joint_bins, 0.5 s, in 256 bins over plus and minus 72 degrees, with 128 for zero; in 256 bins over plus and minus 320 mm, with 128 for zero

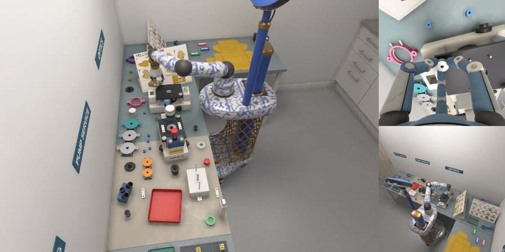R joints -31 66 -79 101 68 75 158, 509 -146 962, 0 0 -100, -72 69 0, 20, tips 0 -17 146, 16 9 146, -16 8 146. Torso joints 591. Base. Camera 469 1276 2093, -9 -66 -75, -99 13 0

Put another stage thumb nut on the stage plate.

128 130 126 127 129 131 142 50 128 118 132 139 134 134 117 135 134 128 128 128 128
